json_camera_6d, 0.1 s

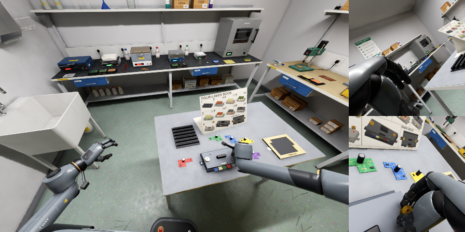R 386 239 752, 0 71 71, 68 -51 52, 16, tips 18 30 123, 25 61 124, 6 65 124, -14 43 57. L -342 185 638, 30 14 94, -35 93 -3, 46, tips 17 -15 123, 26 -78 125, 6 -78 125, -13 -40 67. Base. Head 3 45. Camera 751, 0 -71 -70
{"right": {"position": [0.386, 0.239, 0.752], "rotation": [-0.731, -0.484, 0.480, 0.682, -0.515, 0.519], "gripper": 0.016, "thumb": [0.018, 0.030, 0.123], "index": [0.025, 0.061, 0.124], "middle": [0.006, 0.065, 0.124], "ring": [-0.014, 0.043, 0.057]}, "left": {"position": [-0.342, 0.185, 0.638], "rotation": [0.887, 0.326, -0.327, -0.355, 0.935, -0.031], "gripper": 0.046, "thumb": [0.017, -0.015, 0.123], "index": [0.026, -0.078, 0.125], "middle": [0.006, -0.078, 0.125], "ring": [-0.013, -0.040, 0.067]}, "base": [0.000, 0.000, 0.000], "head": [0.047, 0.779]}

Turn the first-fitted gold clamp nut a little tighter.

{"right": {"position": [0.389, 0.240, 0.751], "rotation": [-0.713, -0.492, 0.500, 0.701, -0.505, 0.503], "gripper": 0.000, "thumb": [0.024, 0.061, 0.110], "index": [0.024, 0.045, 0.118], "middle": [0.006, 0.050, 0.118], "ring": [-0.013, 0.043, 0.057]}, "left": {"position": [-0.341, 0.186, 0.636], "rotation": [0.887, 0.327, -0.326, -0.355, 0.934, -0.030], "gripper": 0.046, "thumb": [0.017, -0.015, 0.123], "index": [0.026, -0.078, 0.125], "middle": [0.006, -0.078, 0.125], "ring": [-0.013, -0.041, 0.066]}, "base": [0.000, 0.000, 0.000], "head": [0.045, 0.779]}
